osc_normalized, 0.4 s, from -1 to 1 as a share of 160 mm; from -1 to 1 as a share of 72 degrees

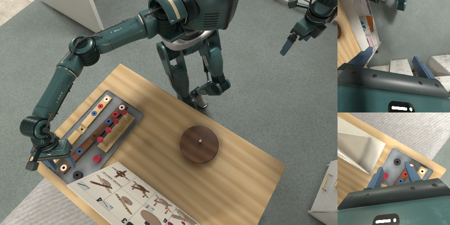R 265 -817 165, 34 -17 -93, -47 -88 -1, 58. L 398 124 312, 0 0 -100, 0 100 0, 110. Base. Camera 606 -571 965, -34 21 -91, 56 83 -2

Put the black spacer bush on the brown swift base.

[-0.009, -0.040, -0.492, -0.005, -0.001, -0.026, -0.05, 0.000, 0.000, 0.000, 0.000, 0.000, 0.000, -1.00, 0.000, 0.000, 0.000]
